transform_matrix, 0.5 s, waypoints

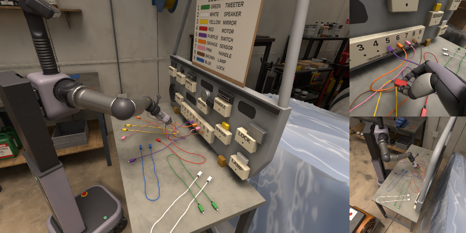R 491 -369 115, 61 15 -78, 0 -98 -19, 3, tips 12 26 104, 14 47 105, 6 38 53, -9 36 47. Base. Camera -239 -988 673, 69 54 -48, 63 -78 3
matrix: 0.792 0.001 0.610 0.491 -0.118 -0.981 0.154 -0.369 0.599 -0.194 -0.777 0.115; gripper: 0.003; thumb: 0.012 0.026 0.104; index: 0.014 0.047 0.105; middle: 0.006 0.038 0.053; ring: -0.009 0.036 0.047
base: 0.000 0.000 0.000

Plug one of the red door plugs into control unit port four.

matrix: 0.675 -0.372 0.637 0.533 -0.439 -0.896 -0.058 -0.388 0.593 -0.241 -0.769 0.121; gripper: 0.000; thumb: 0.016 0.046 0.097; index: 0.017 0.028 0.096
